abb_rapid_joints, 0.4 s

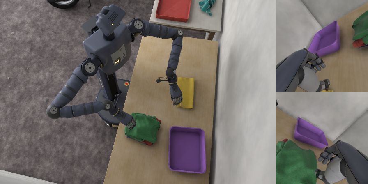R joints 49 82 -70 138 21 -48 68, 458 -252 972, 30 7 -95, 93 22 31, 20, tips 15 29 124, 21 65 126, 4 65 125, -13 64 121, -27 66 109. L joints 60 47 -83 110 27 -42 52, 557 96 896, 22 -15 -96, -83 49 -27, 30, tips 15 -24 124, 21 -69 125, 4 -70 125, -12 -69 122, -28 -71 110. Torso joints 720. Base. Camera 837 -553 2382, -32 32 -89, 74 67 -2
T_ROB_R: MoveAbsJ [49.0,81.6,-69.8,138.1,20.7,-47.5,67.6], vmax, fine, tool0;
T_ROB_R: g_MoveTo 20.3;
T_ROB_R: Set_thumb [15.0,29.4,124.1];
T_ROB_R: Set_index [21.1,64.5,125.6];
T_ROB_R: Set_middle [4.0,64.9,125.4];
T_ROB_R: Set_ring [-12.8,64.5,121.2];
T_ROB_R: Set_little [-27.5,66.5,108.9];
T_ROB_L: MoveAbsJ [59.8,46.9,-82.6,109.6,27.4,-41.8,51.9], vmax, fine, tool0;
T_ROB_L: g_MoveTo 30.1;
T_ROB_L: Set_thumb [14.9,-24.3,124.3];
T_ROB_L: Set_index [21.2,-69.3,125.3];
T_ROB_L: Set_middle [4.0,-69.6,125.0];
T_ROB_L: Set_ring [-12.3,-69.4,122.1];
T_ROB_L: Set_little [-27.6,-71.4,109.5];
Set_torso [720.2];
Set_base [0.0,0.0,0.0];

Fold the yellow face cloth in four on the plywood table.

T_ROB_R: g_MoveTo 20.1;
T_ROB_R: Set_thumb [14.8,28.9,124.2];
T_ROB_R: Set_middle [4.0,64.8,125.4];
T_ROB_R: Set_ring [-12.8,64.1,121.6];
T_ROB_R: Set_little [-27.4,66.5,108.9];
T_ROB_L: MoveAbsJ [71.9,45.6,-93.9,95.3,58.2,-30.7,23.4], vmax, fine, tool0;
T_ROB_L: g_MoveTo 30.5;
T_ROB_L: Set_thumb [15.0,-24.1,124.3];
T_ROB_L: Set_index [21.2,-69.6,125.3];
T_ROB_L: Set_middle [4.0,-69.7,125.0];
T_ROB_L: Set_ring [-12.3,-69.5,122.0];
T_ROB_L: Set_little [-27.6,-71.6,109.5];
